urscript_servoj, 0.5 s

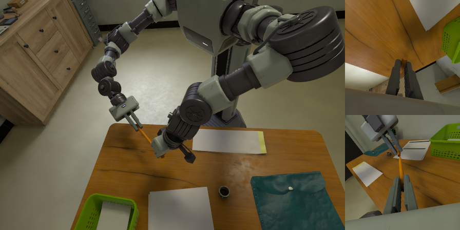R joints 65 22 -72 82 -37 18 -125, 556 134 854, 1 94 -34, 100 -1 0, 9. L joints -52 133 31 109 -28 9 55, 558 265 849, 33 -31 -89, 94 0 34, 11. Torso joints 603. Camera 640 561 1450, -30 -53 -79, -78 61 -12
servoj([1.1347, 0.3757, -1.2643, 1.4335, -0.6460, 0.3132, -2.1864]) # right
rq_move(234) # right
servoj([-0.9147, 2.3208, 0.5343, 1.8938, -0.4817, 0.1484, 0.9600]) # left
rq_move(227) # left
set_torso([0.603])

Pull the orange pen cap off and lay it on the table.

servoj([1.1345, 0.3755, -1.2643, 1.4334, -0.6460, 0.3145, -2.1865]) # right
rq_move(254) # right
servoj([-0.9007, 2.2895, 0.5094, 1.8659, -0.4835, 0.1814, 0.9131]) # left
rq_move(254) # left
